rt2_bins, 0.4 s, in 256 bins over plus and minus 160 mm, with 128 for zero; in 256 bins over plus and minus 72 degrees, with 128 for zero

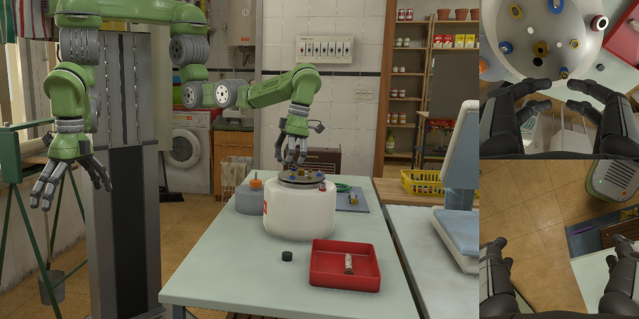R 511 -379 207, 0 -1 -100, -38 92 -1, 126, tips 19 -86 139, 18 86 140, -18 86 139, -18 -86 139. L 591 211 216, -8 -17 -98, 91 -41 0, 20, tips 18 18 131, 18 -18 131, -18 -18 130, -18 18 130. Base. Camera 1479 -674 503, -76 61 -21, 62 78 1

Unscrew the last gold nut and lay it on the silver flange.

0 128 128 128 128 128 128 0 128 128 128 128 128 128 128 128 128 128 128 128 126 126 121 128 128 86 215 128 128 128 128 128 128 128 128 128 128 128 128 128 128 128
